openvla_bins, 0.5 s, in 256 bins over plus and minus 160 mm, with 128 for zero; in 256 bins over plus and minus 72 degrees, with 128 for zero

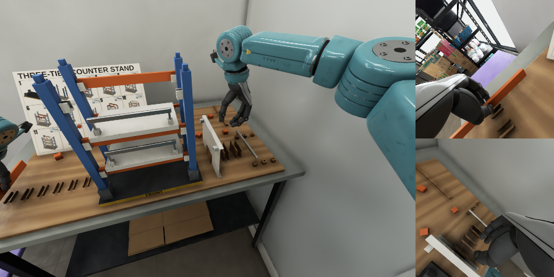R 66 -60 555, -43 78 45, 86 21 47, 27, tips 15 25 124, 21 68 125, 5 68 125. L -576 139 476, 0 79 61, 97 -15 20, 2, tips 18 -40 121, 23 -58 122, 6 -57 121. Base. Head -16 38. Camera 1279, 0 -79 -61

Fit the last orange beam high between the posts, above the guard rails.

128 128 128 128 128 128 73 128 128 128 128 128 128 128 128 128 173 102 60 124 161 159 0 128 128 128 128 128 128 128 128 128 128 128 128 128 128
